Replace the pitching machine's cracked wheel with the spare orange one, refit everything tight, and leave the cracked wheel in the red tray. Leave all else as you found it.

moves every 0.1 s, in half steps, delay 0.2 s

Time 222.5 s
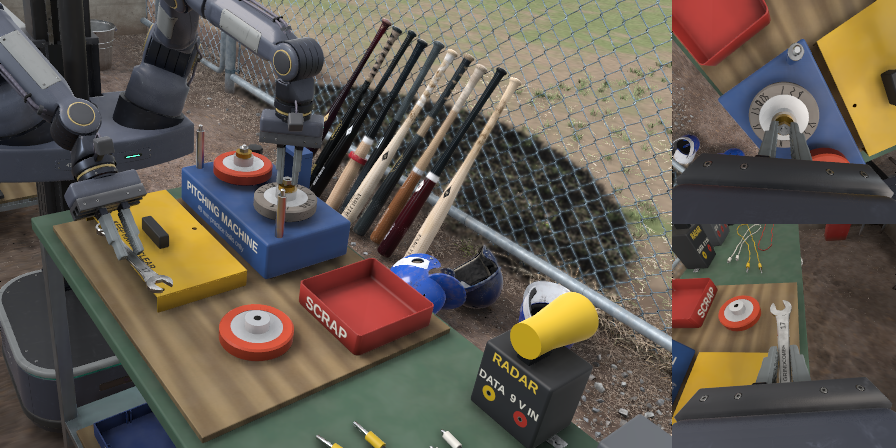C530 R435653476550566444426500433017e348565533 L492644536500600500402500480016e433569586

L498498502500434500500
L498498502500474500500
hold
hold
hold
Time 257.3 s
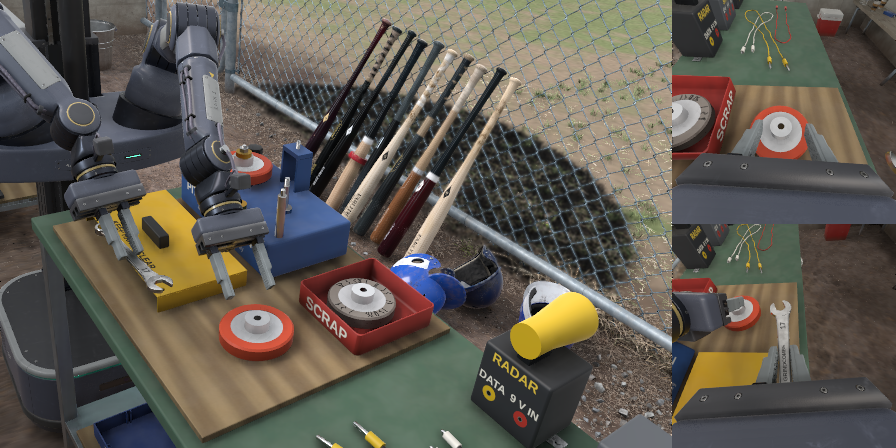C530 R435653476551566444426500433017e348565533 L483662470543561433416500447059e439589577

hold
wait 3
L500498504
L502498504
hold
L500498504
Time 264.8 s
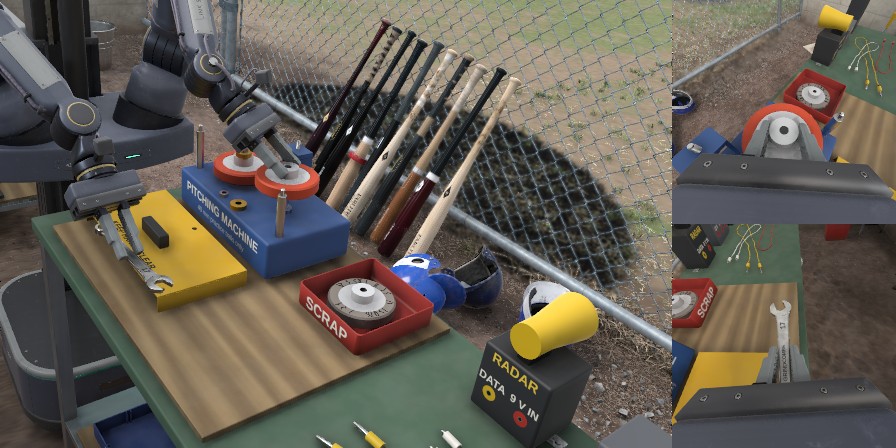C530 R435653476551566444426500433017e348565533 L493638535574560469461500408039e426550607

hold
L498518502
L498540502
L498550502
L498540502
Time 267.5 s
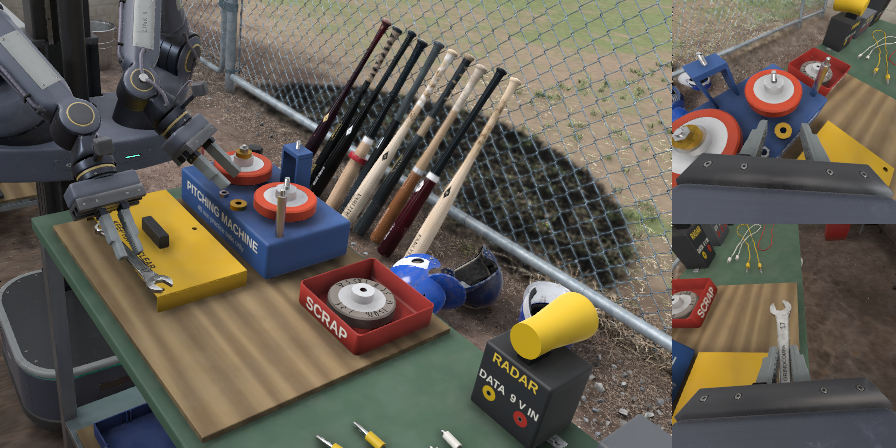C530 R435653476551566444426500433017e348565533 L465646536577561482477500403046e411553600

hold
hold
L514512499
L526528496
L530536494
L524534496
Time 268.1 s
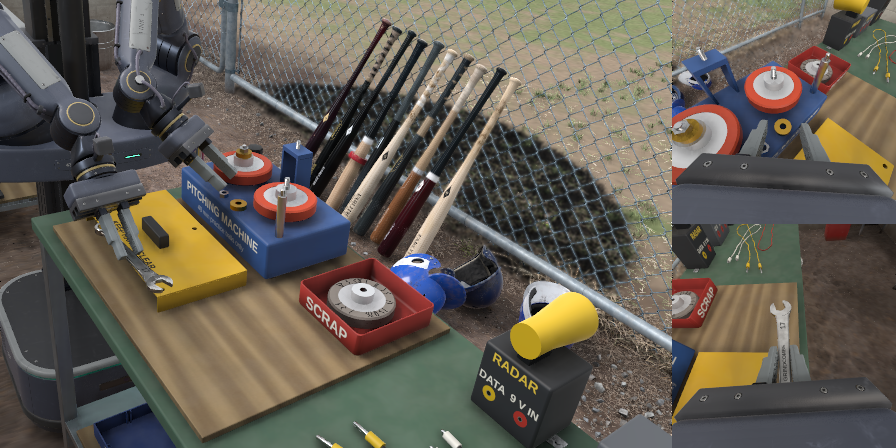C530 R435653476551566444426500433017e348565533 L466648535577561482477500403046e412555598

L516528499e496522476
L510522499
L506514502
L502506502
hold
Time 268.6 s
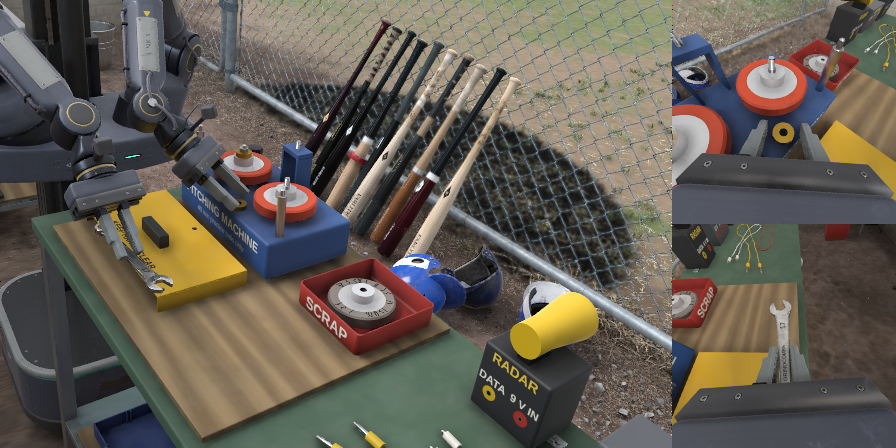C530 R435653476551566444426500433017e348565533 L471656534577561482477500403046e411560592

hold
L500498502500498500460
L500498502500498500460
L500498502500500500460
hold
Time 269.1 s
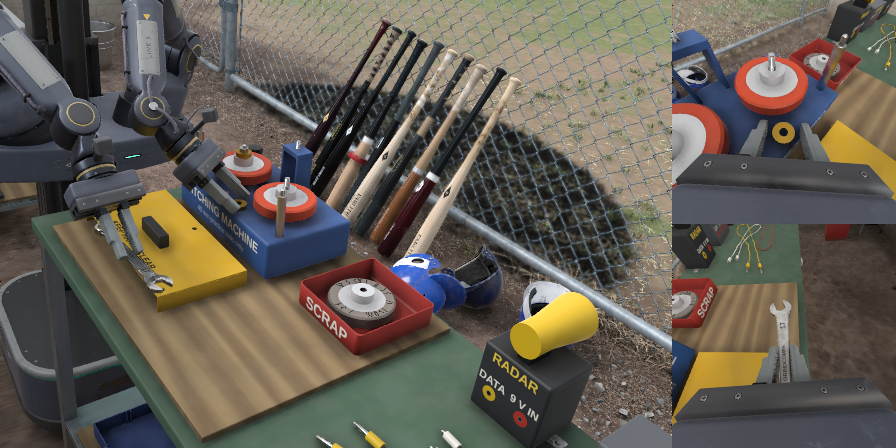C530 R435653476551566444426500433017e348565533 L471656534577561483478500402046e411560592

hold
L500500502500500500468
hold
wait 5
L498474502
L502446502
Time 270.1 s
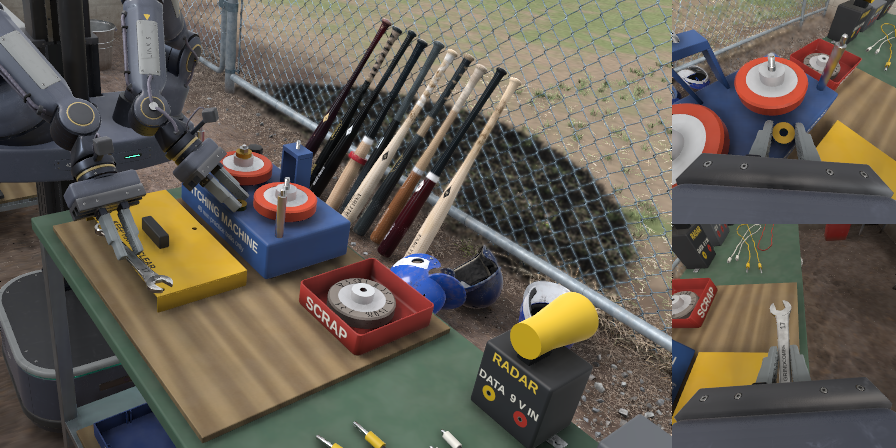C530 R435653476551566444426500433017e348565533 L471656534577561483478500402031e411560592

L512426503498502500500
L531422506500504500500
L557430506500512500500
L581440506500520500500
L581460506500522500500
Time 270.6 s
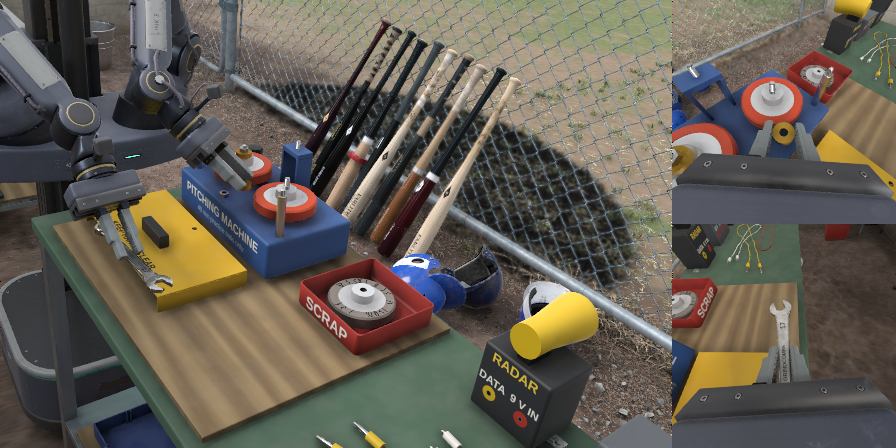C530 R435653476551566444426500433017e348565533 L475641534576562481475500403031e418551603

L571474505500518498500
L544498503500510498500
L524516502
L506518502
hold
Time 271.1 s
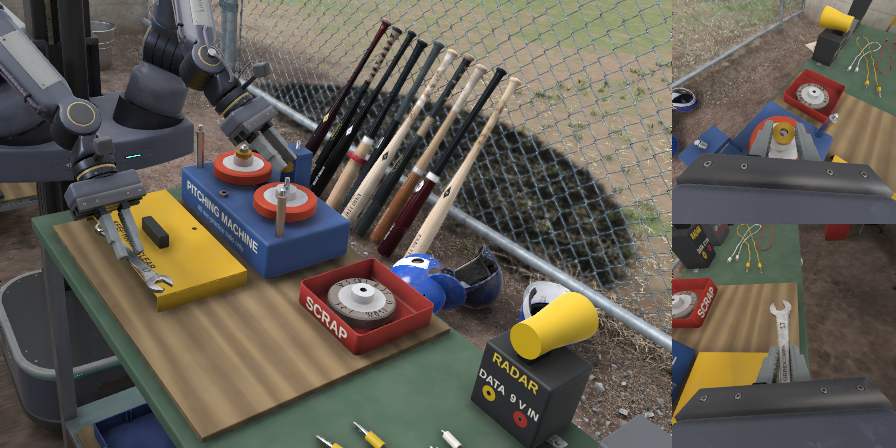C530 R435653476551566444426500433017e348565533 L493635535573562470462501408031e427549608

hold
hold
L500512504
L498524504
L498530504
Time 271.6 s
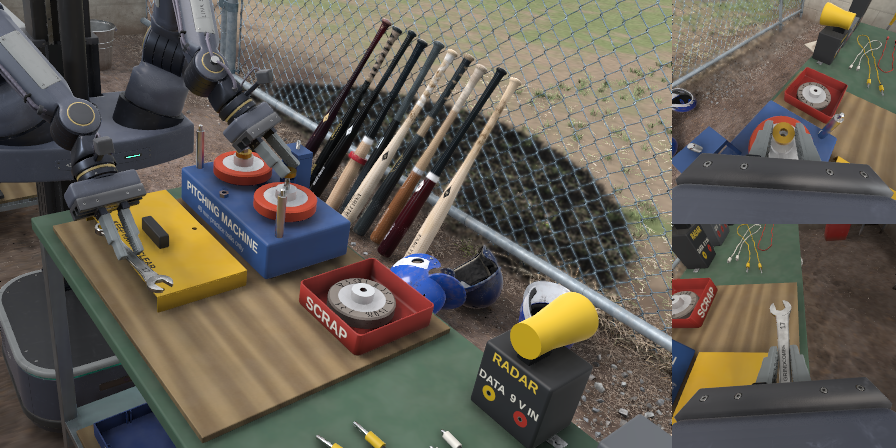C530 R435653476551566444426500433017e348565533 L493638535573561470462501408031e427550607

L498526502
L500518504
L500506502
hold
hold
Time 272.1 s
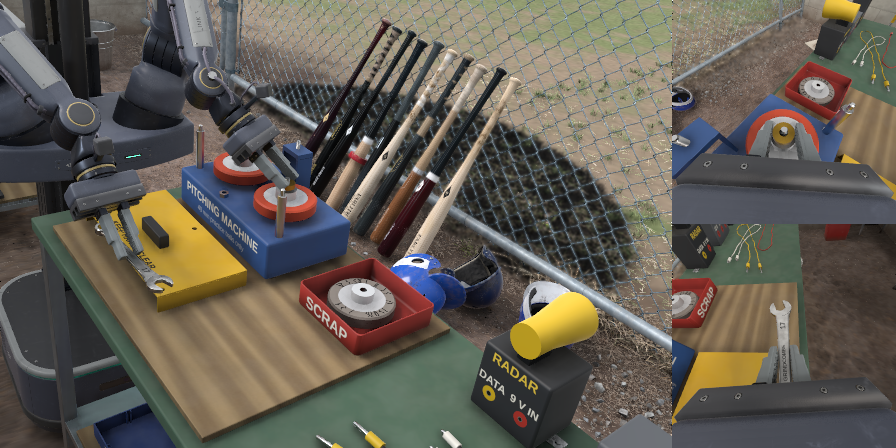C530 R435653476551566444426500433017e348565533 L493644535573561470462501408031e425552603

L498502502
L500504502500502500515
hold
L500500504
hold
hold
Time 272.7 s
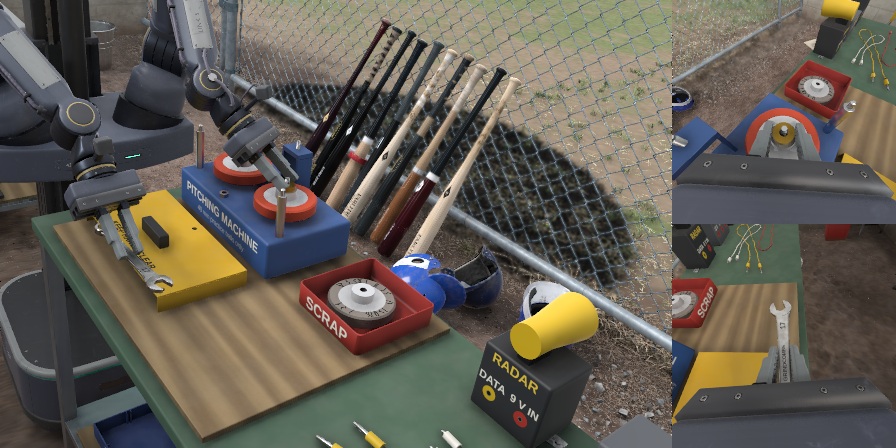C530 R435653476551566444426500433017e348565533 L493644535573561469461501408042e426552602

hold
L498474502
L494452502496496502500
L486456505481482513500
L481478508466466527500
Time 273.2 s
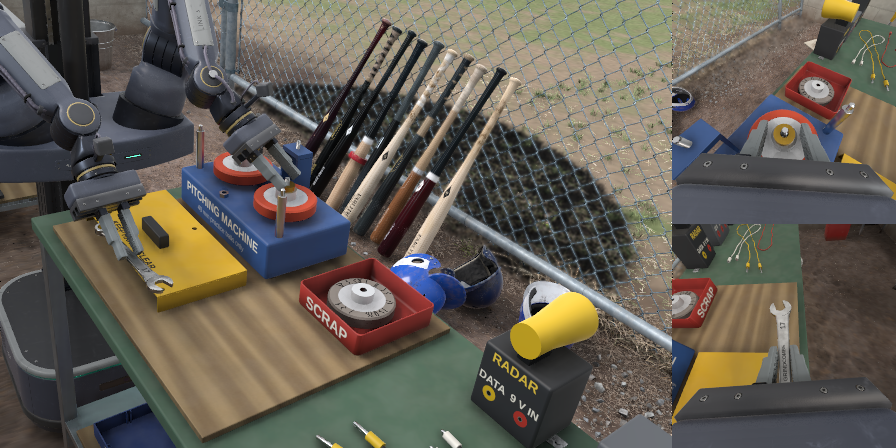C530 R435653476551566444426500433017e348565533 L493640535573562470462500408046e426550606

L477494508455450536500
L475502508447440542500
L475508508445434544500
L477508510447430544484
L477508508449426544500
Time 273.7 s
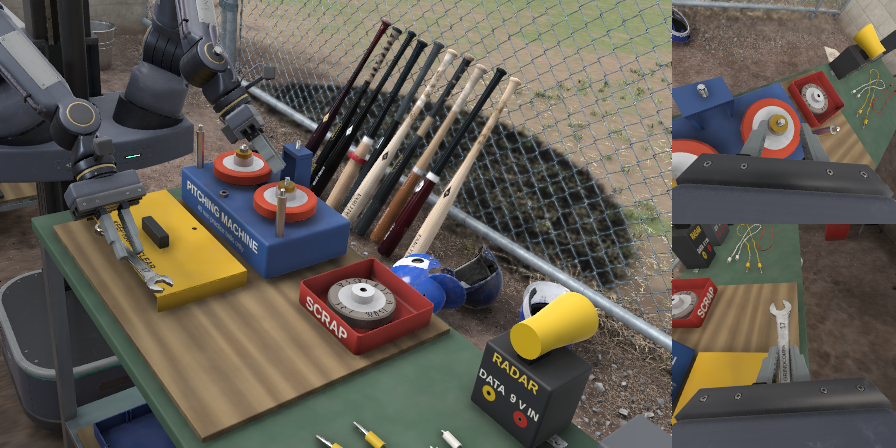C530 R435653476551566444426500433017e348565533 L487638537564572473512456411046e428548611

L477508508451424544500e498500500
L479506508453422542500e496500496
L479506508457420539500e500500496
L479506510461418539500e502502496
L479508508465418537500
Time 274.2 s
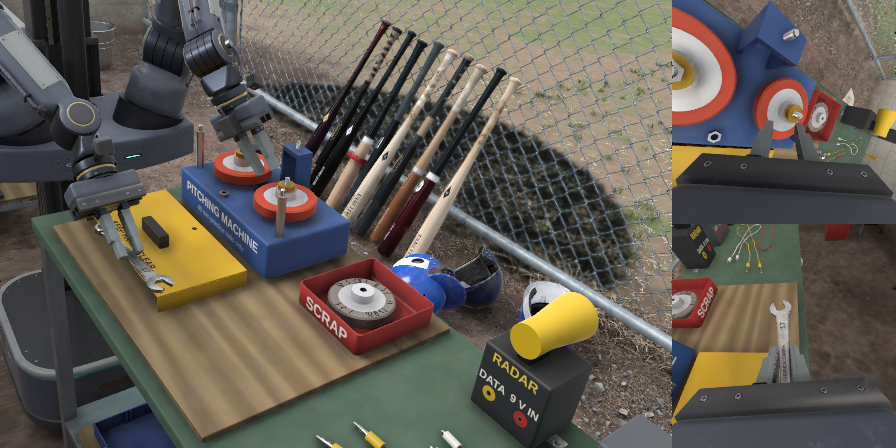C530 R435653476551566444426500433017e348565533 L481640539549585480582448477030e428547612

L477508508467414537500
L479506508469412535500
L479504510470412532500
L479504508474410532500
L479506508478408532500
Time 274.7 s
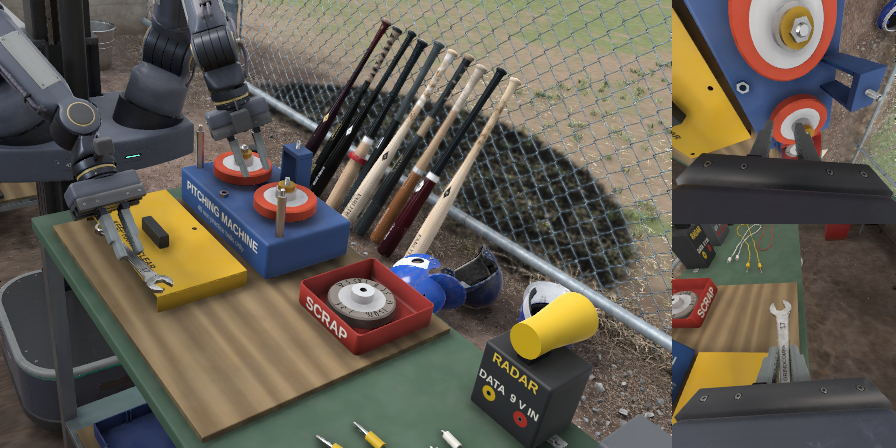C530 R435653476551566444426500433017e348565533 L476642540535593486583477551030e427548610

L479506508480406530500
L477506510484406527500
L477504510488408527500
L475506508492406527500
L473506508494404525500
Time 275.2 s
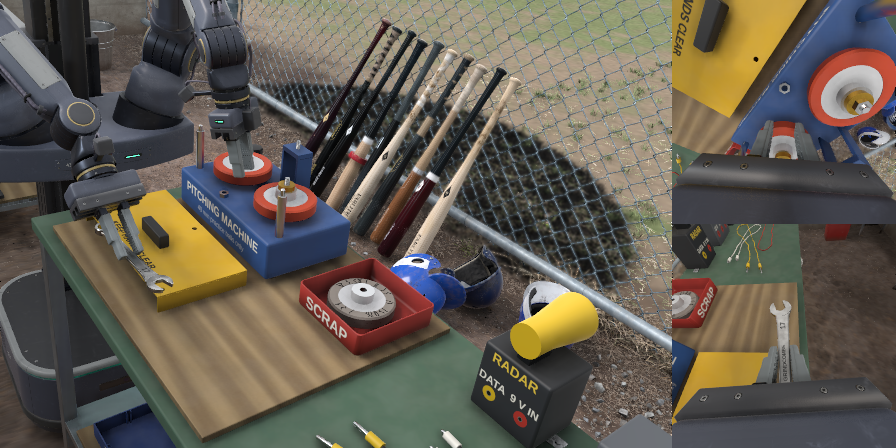C530 R435653476551566444426500433017e348565533 L470644542518598493517504598030e424550606

L473506510498408520500
L473504510501414518500
L477504508503430516500
L482504505503454510500
L490502507500476506500
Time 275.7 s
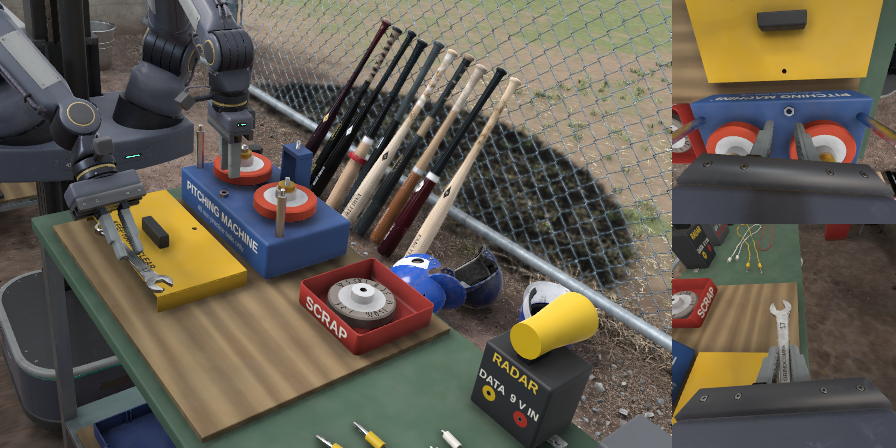C530 R435653476551566444426500433017e348565533 L463646544502600500441502581030e420552601

hold
L500498502
hold
L500502502
L500516502
L500530502
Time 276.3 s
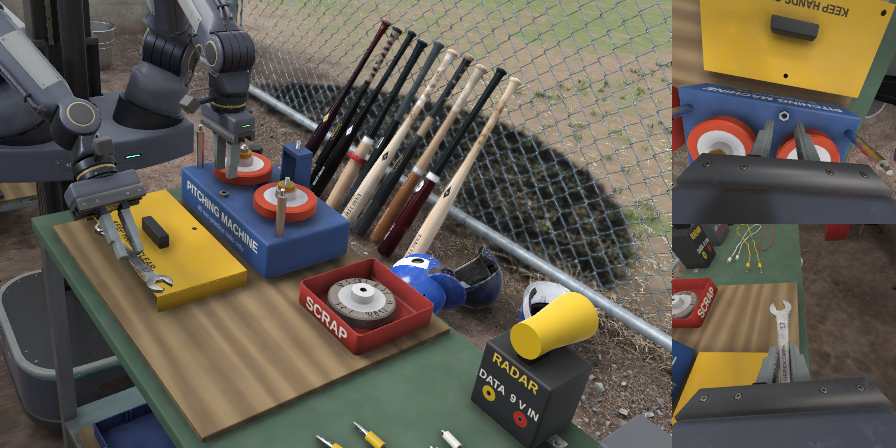C530 R435653476551566444426500433017e348565533 L462646544500600500433500574030e420553601

L498540502
L498542502
L500536504
L500526502
L498514502
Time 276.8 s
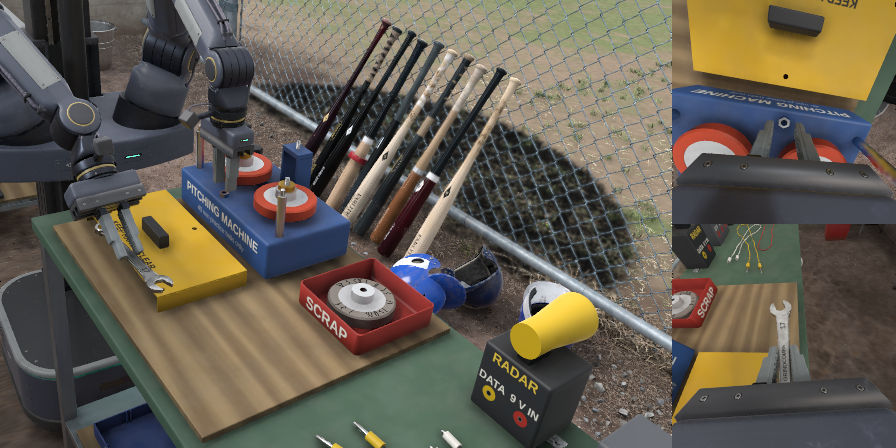C530 R435653476551566444426500433017e348565533 L462655544500600500433500574030e421556597

L498506502
hold
hold
L500498502500500500470
hold
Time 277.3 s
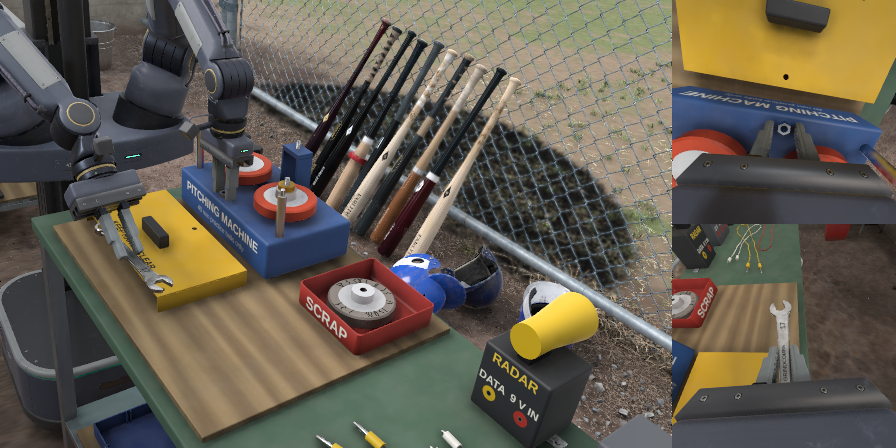C530 R435653476551566444426500433017e348565533 L462658544500600500433500574030e422556596

hold
L500500502
hold
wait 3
L500474502500498498500
L500446502500492498500
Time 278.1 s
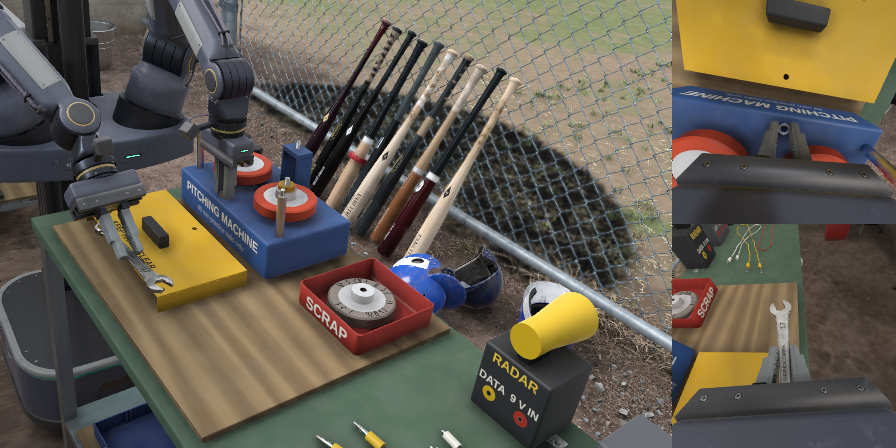C530 R435653476551566444426500433017e348565533 L462658544500600500433500574016e422557596

L508426499500468500500
L524428494500440500500e486500499
L547442486500416500500e494516478
L567458483500400500500e511532463
L583470480500394500500e531544456
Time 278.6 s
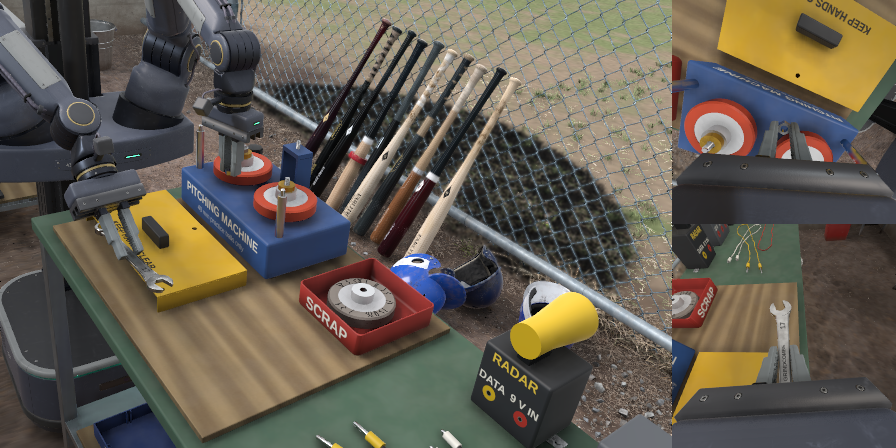C530 R435653476551566444426500433017e348565533 L467642542500600500409500542016e419555598

R500498502 L587474477498396500500e541550455
L583480480498404500500
L571490483500420500500
L549508488500444500500
L526524494498468500500
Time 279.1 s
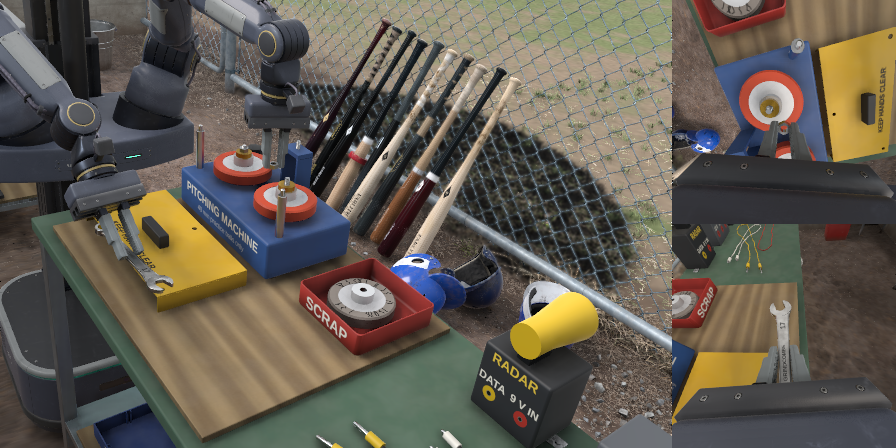C530 R435653476551566444426500433017e348565533 L488637537500600500410500457016e429567587

L508518499498486498500
L500506502
hold
hold
L500510502500484500500
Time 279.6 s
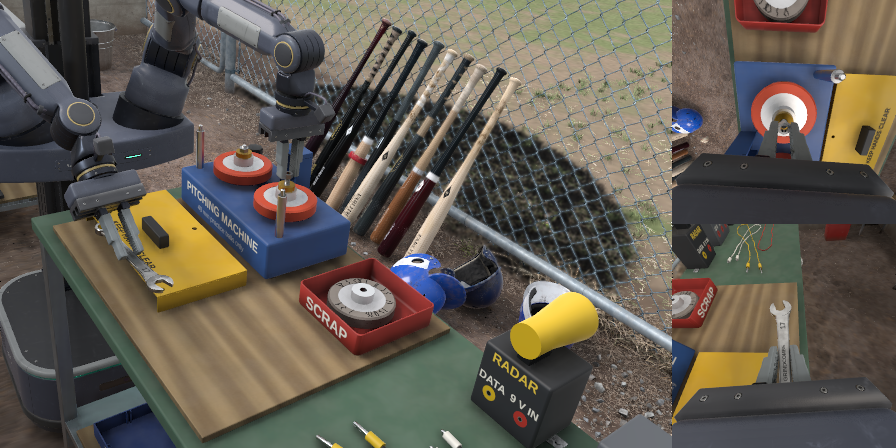C530 R435653476551566444426500433017e348565533 L491640536500600500417500444016e431570585

L500518502500478500500
L500516502500524500500
L500506502500580500500
L500504502500610500500
L500504502500616500500
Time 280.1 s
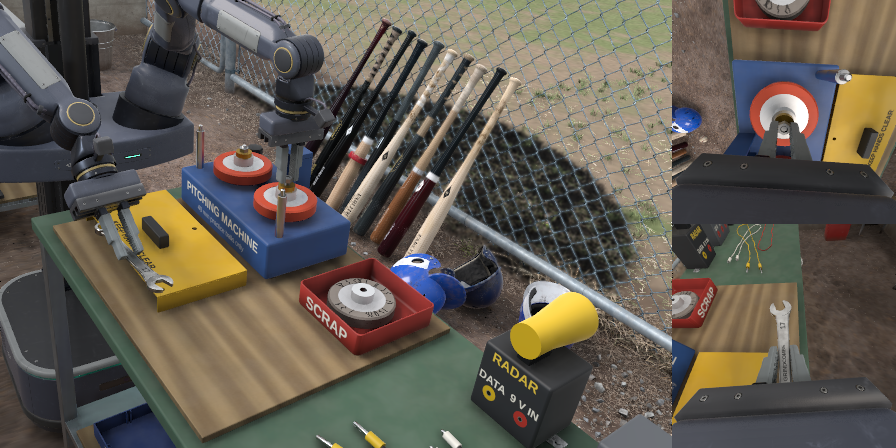C530 R435653476551566444426500433017e348565533 L492643536500600500405500469016e432570586

L498504502500616500500e519494509
L498504502500618500500
L498504502500618500500
L498504502500616500500
L498504502500616500500
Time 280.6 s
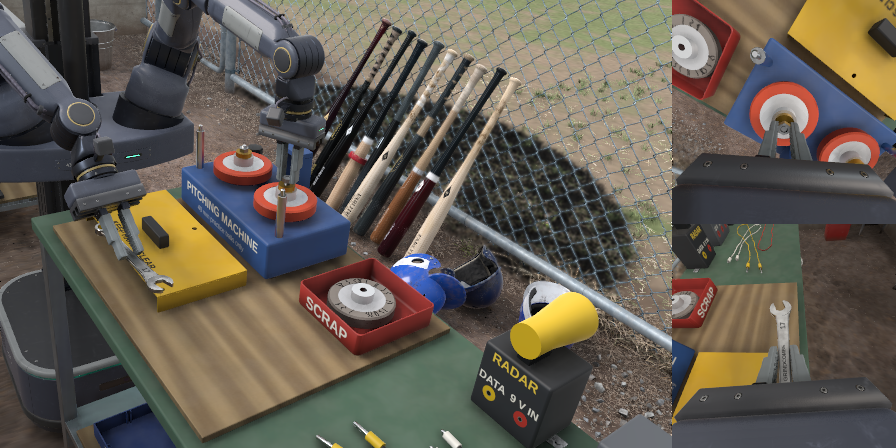C530 R435653476551566444426500433017e348565533 L492643536500600500419500558016e437567590

L498504502500616500500
L498504502500616500500
L498504502502618500500
L496504502502616500500e519502507
L496504502500616500500
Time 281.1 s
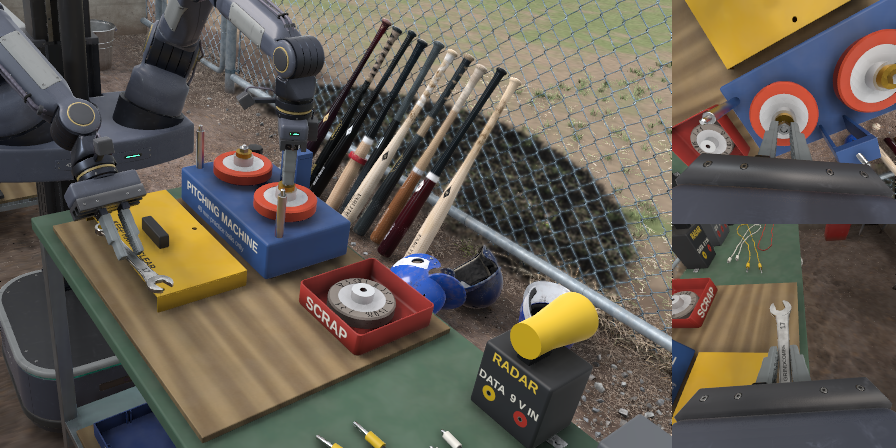C530 R435653476551566444426500433017e348565533 L492643536500600500520500598016e443565594

L498504504500618502500
L498504504502616502500
L498504504502614500500
L498504504500618500500
L498504504500618500500
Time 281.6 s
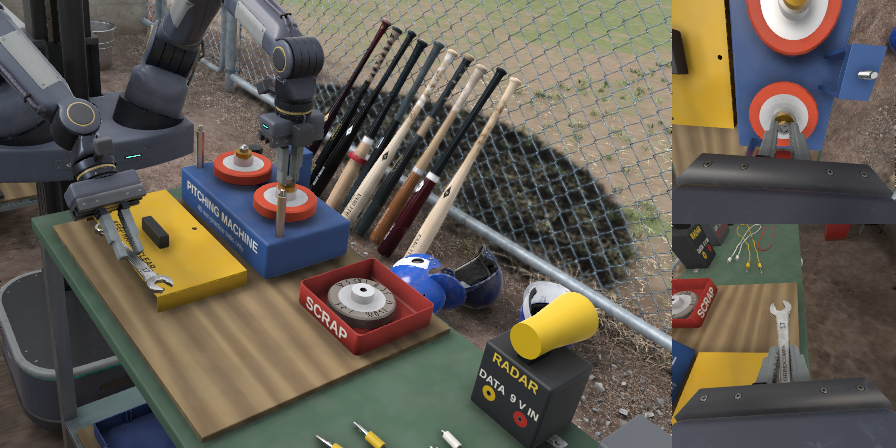C530 R435653476551566444426500433017e348565533 L492643536500600500591500542016e448564598

L498504504502616500500e519504507
L498504504502618500500
L498502504500616500500
L500502504500616500500
L500500504500618500500
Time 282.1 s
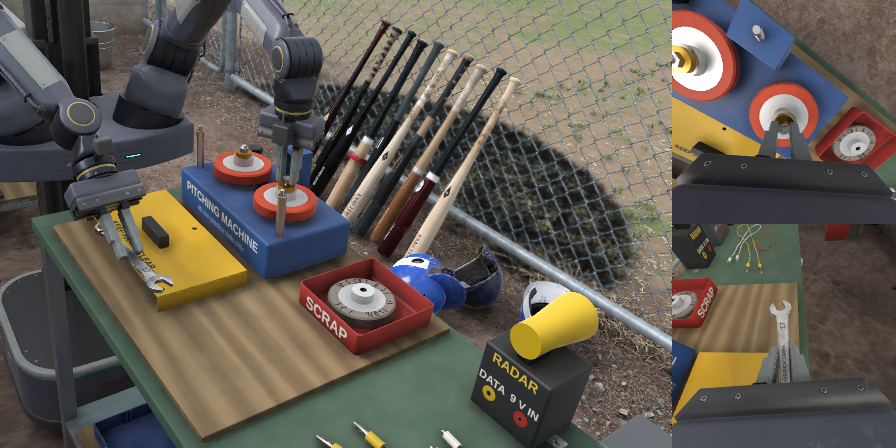C530 R435653476551566444426500433017e348565533 L491643536500600500575500434016e453564602

L500498504500616500500
L500498504500616500500
L500496502500616500500
L500494502500616500500
L500492502500614500500e514510505
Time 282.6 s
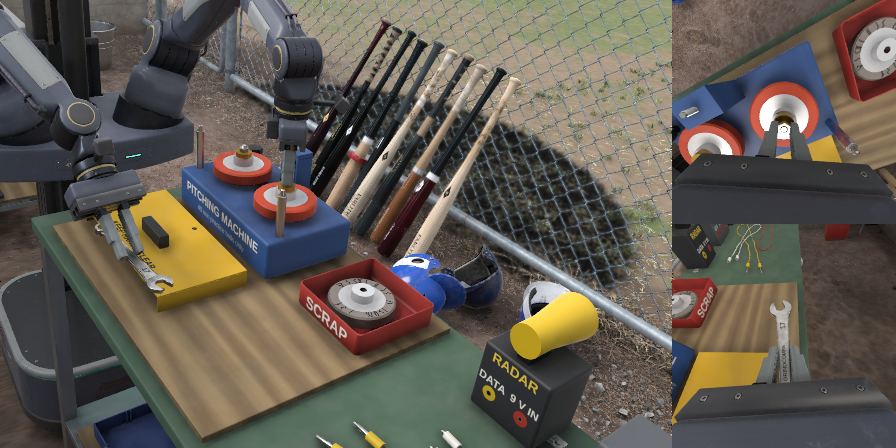C530 R435653476551566444426500433017e348565533 L491643536500600500490500401016e459565605

L500492502500606500500e510508503
L500492502500568500500
L500490502498526500500
hold
hold
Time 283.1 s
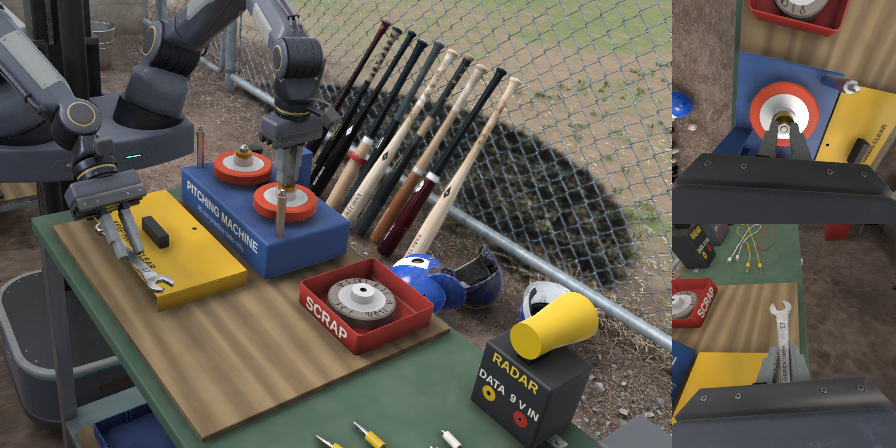C530 R435653476550566444426500433017e348565533 L491643536499600500426499433016e462567607

L500494502
L500498502500498498512
hold
hold
hold
L498500500500492500500
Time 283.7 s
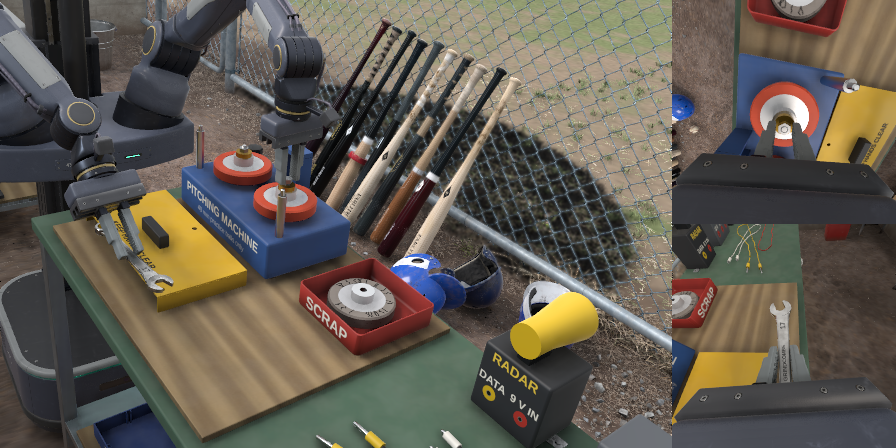C530 R435653476551566444426500433017e348565533 L492643536500600500426500432028e462566607

L498500500500454500500
L498500502500412500500
L498498502500390500500
L498498502500386500500
L498498502500388500500
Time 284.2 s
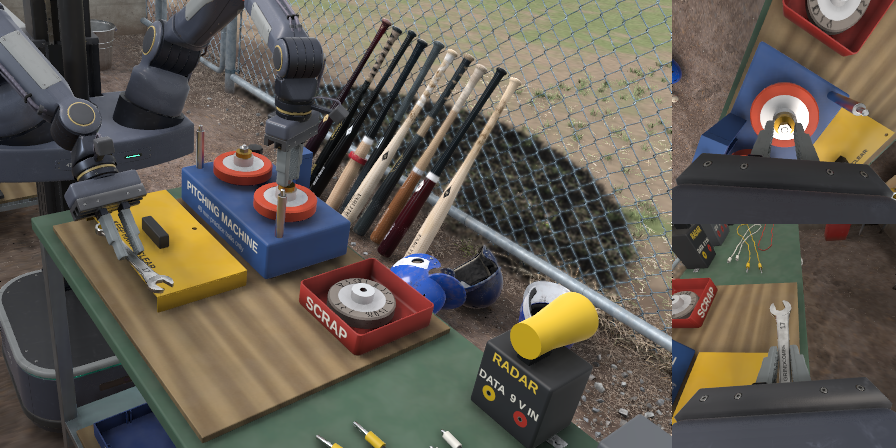C530 R435653476550566444426500433017e348565533 L492643536500600500472500404028e459566606

L498498502500386500500
L498498500500386500500
L498498500500386500500
L498498502500388498500
L500498504500384500500
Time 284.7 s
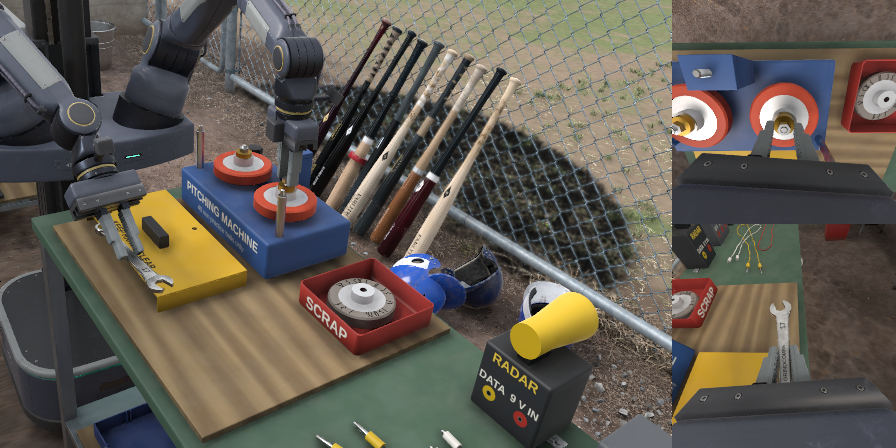C530 R435653476550566444426500433017e348565533 L492643536500600500568500427028e455564603

L498500502500386500500e476502480
L498500502500384500500
L496498500500388500500
L500498502500386500500
L500498502500386500500
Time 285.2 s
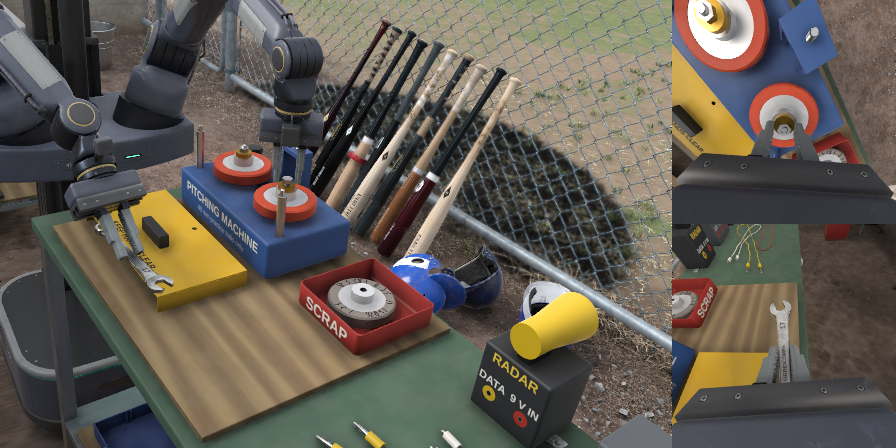C530 R435653476551566444426500433017e348565533 L491643536500600500595500532028e449564599

L498498502500384500500
L498498502500384500500
L498498502500386500500
L500498502500384500500e476510478
L498500502500386500500
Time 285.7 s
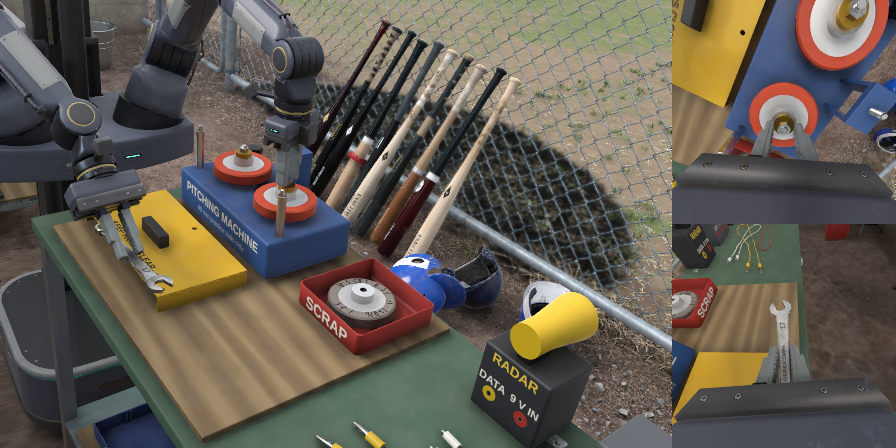C530 R435653476551566444426500433017e348565533 L492643536500600500529500596028e444564595

L498500502500388500500
L500498502500388500500
L500498502500386500500
L498498502500386500500
L498500502500384500500
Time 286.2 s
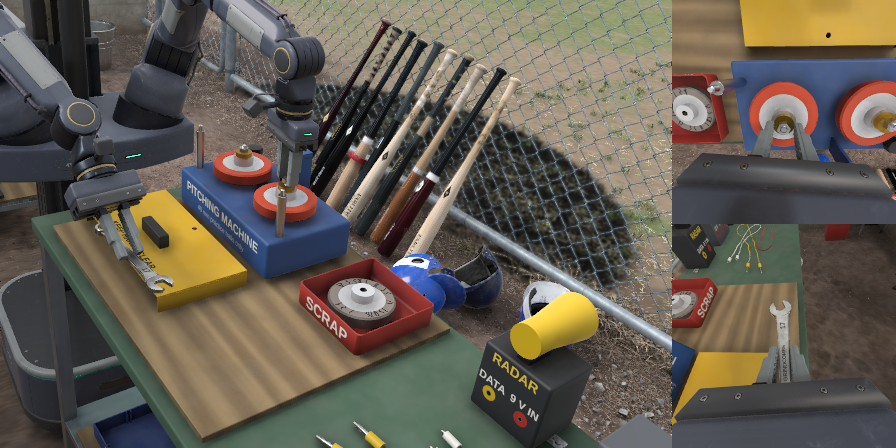C530 R435653476551566444426500433017e348565533 L492643536499600500432499574028e438566591

L498500502500384500500
L500498502500386498500e480518479
L500498502500386498500
L498498500500386500500
L498498502500396500500
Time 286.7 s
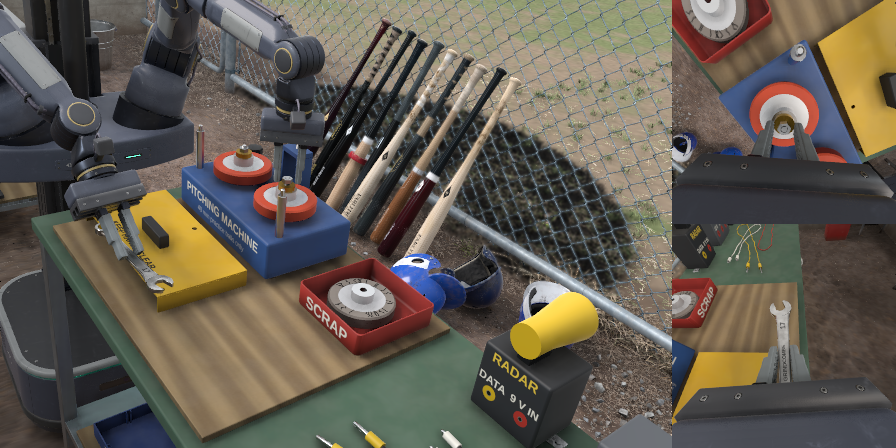C530 R435653476551566444426500433017e348565533 L492643536500600500406500467028e433570586

L498498502500432500500
L500498502500474500500
hold
L500500502500500500472
hold
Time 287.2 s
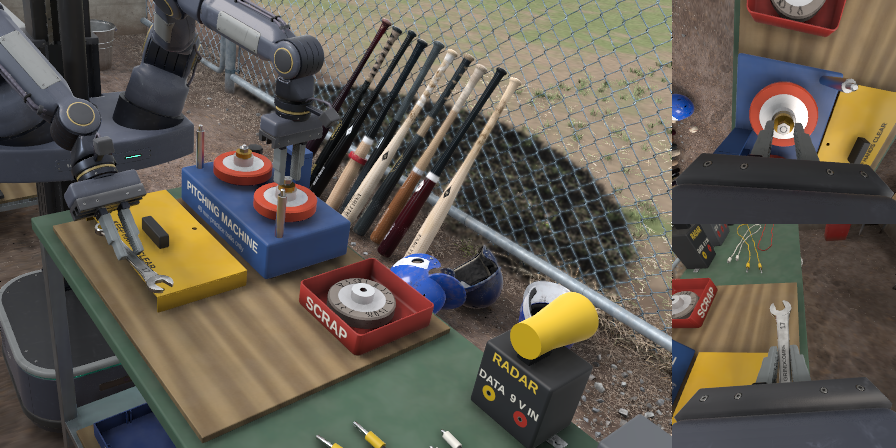C530 R435653476551566444426500433017e348565533 L492643536500600500427500432028e431571584

hold
hold
hold
hold
hold
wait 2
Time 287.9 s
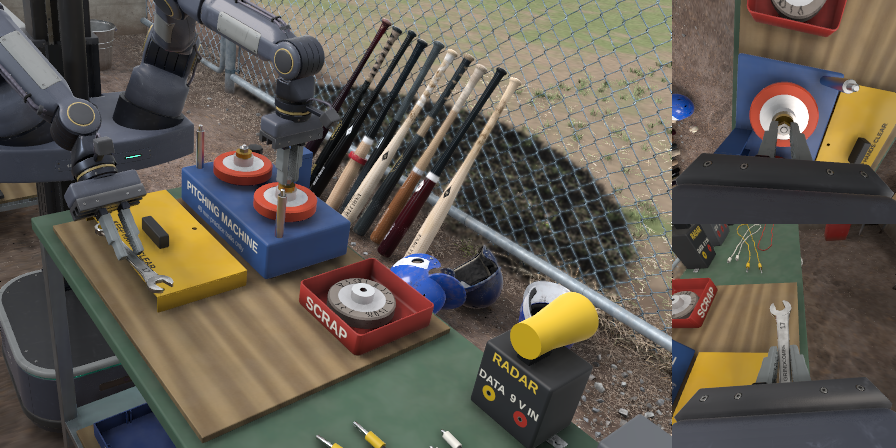C530 R435653476551566444426500433017e348565533 L492643536500600500426500432016e431571584

hold
L498498502500546500500
L498498502500594500500
L498498502500612500500e515492511
L498498502500614500500
L498498502500616500500
L498498502500614502500
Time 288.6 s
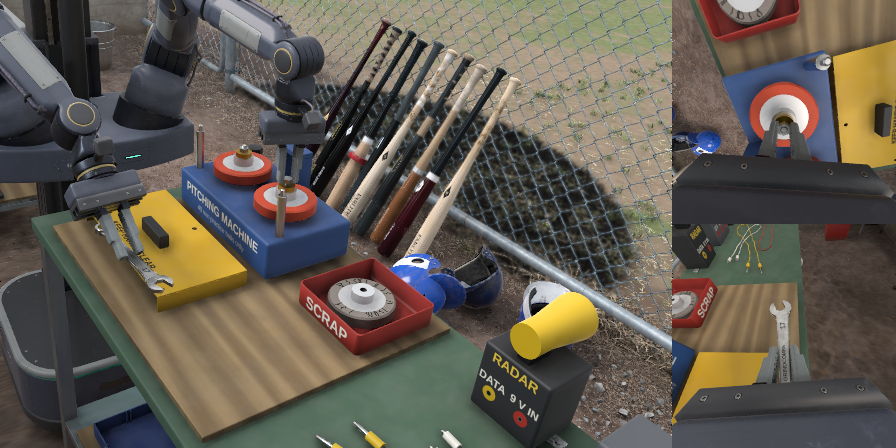C530 R435653476551566444426500433017e348565533 L492643536500600500400500500016e434569587

L498498502500614502500
L498498502500614500500
L498498502500616500500e519494511
L498498502500616502500
L498498502500614502500
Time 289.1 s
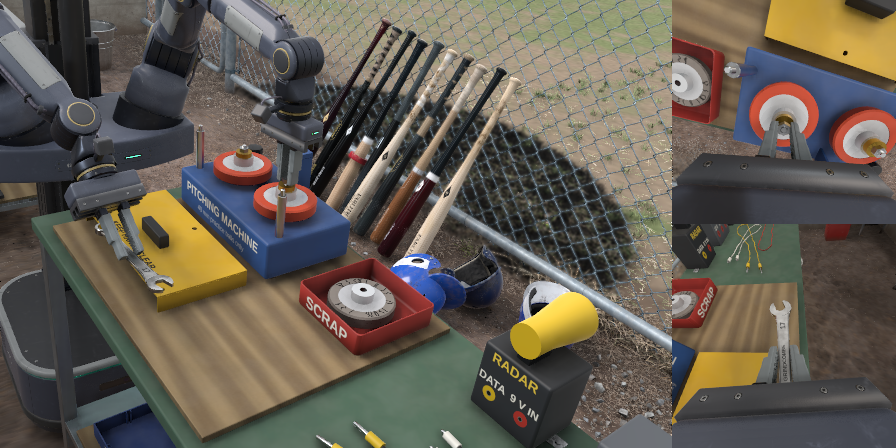C530 R435653476551566444426500433017e348565533 L492643536500600500441500581016e439566591

L498498502500614502500
L498498502500614502500
L498498502500616500500
L498498502500614500500
L498498502500614500500e519502509
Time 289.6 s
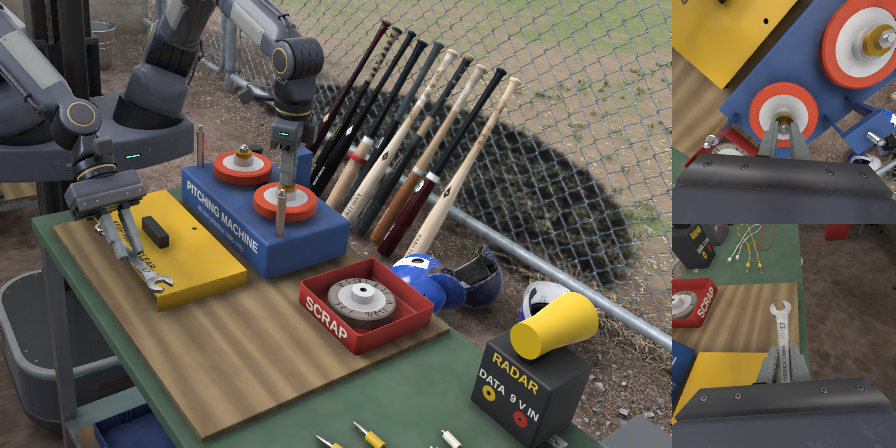C530 R435653476551566444426500433017e348565533 L492643536500600500541500591016e445564596

L498498502500614500500
L498498502500616500500
L498498502500614500500
L498498502500614500500
L498498502500616500500
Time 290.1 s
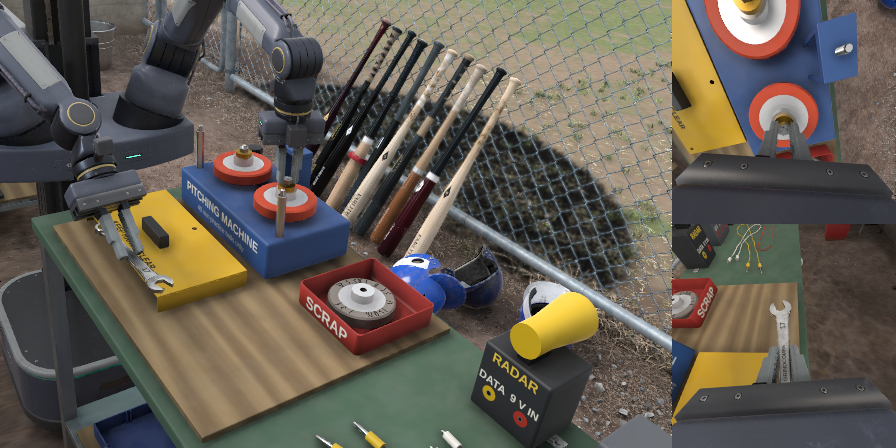C530 R435653476551566444426500433017e348565533 L492643536501600500599499511016e450564600

L498498502500616500500
L498498502500616500500
L498498502500614500500e516508505
L498498502500616500500
L498498502500616500500
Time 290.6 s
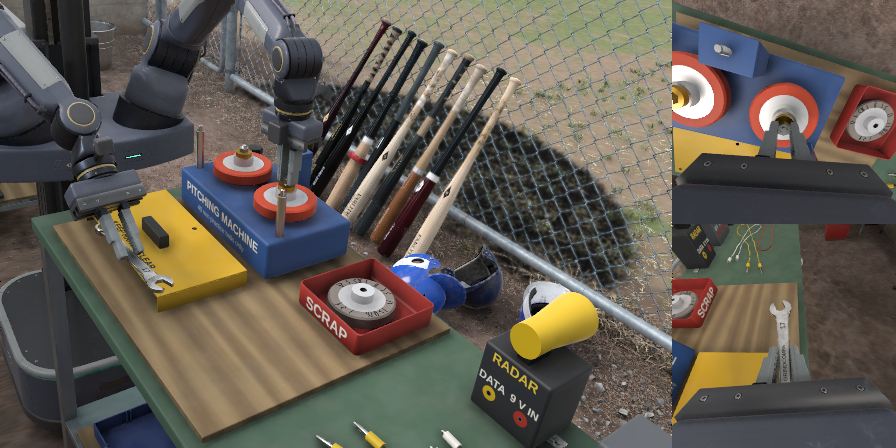C530 R435653476551566444426500433017e348565533 L492643536500600499559499419016e455565603

L498498502500614500500
L498498502500616500500
L498498502500616500500
L498498502500608500512
L498498502500566500500
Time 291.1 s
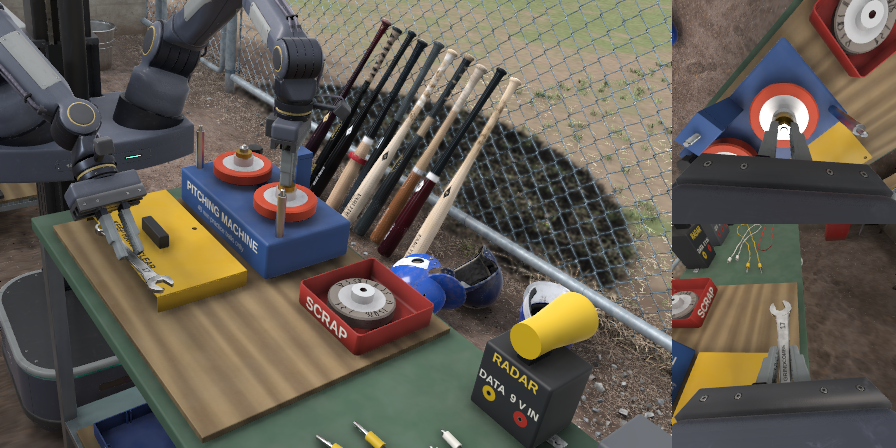C530 R435653476551566444426500433017e348565533 L492643536500600499449499414016e461566606

hold
L498498502500504500500
hold
hold
L498498502500492500500
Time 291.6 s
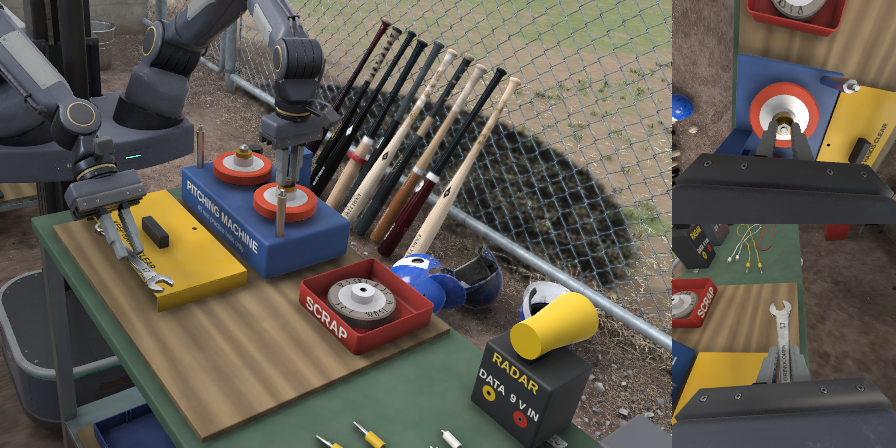C530 R435653476551566444426500433017e348565533 L492643536500600500426500433028e462567607

L498498502500452500500
L500498502500410500500
L500498502500392500500
L498500502500386500500
L498500500500384500500e475494482
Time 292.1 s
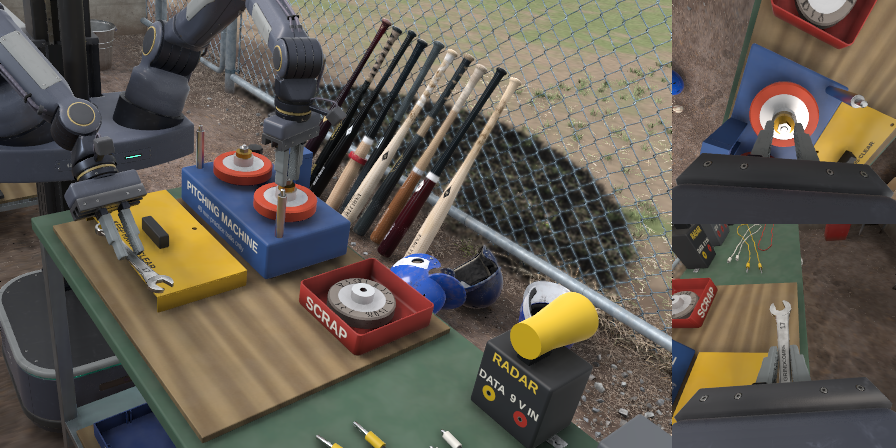C530 R435653476550566444426500433017e348565533 L492643536500600500471500404028e460566606

L498498500500386500500
L498498502500384500500
L500498504500386500500
L500498502502384500500
L498498500502388500500
